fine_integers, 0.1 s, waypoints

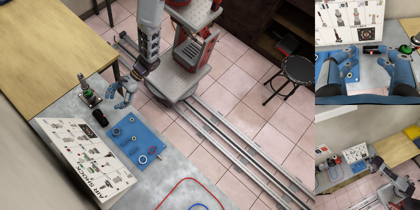R 684 163 940, 81 -7 -58, -9 -100 0, 50, tips 19 -33 147, 18 33 147, -18 32 146, -18 -33 146. Base. Camera 917 601 1907, -34 -27 -90, -70 71 6
68389,16340,94027,27577,-1247,14180,5017,1863,-3295,14673,1842,3322,14692,-1842,3237,14620,-1842,-3281,14626,0,0,0

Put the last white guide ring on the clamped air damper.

69957,23333,91573,27441,-1418,14218,5001,1863,-3302,14671,1842,3336,14690,-1842,3254,14611,-1842,-3214,14544,0,14,10
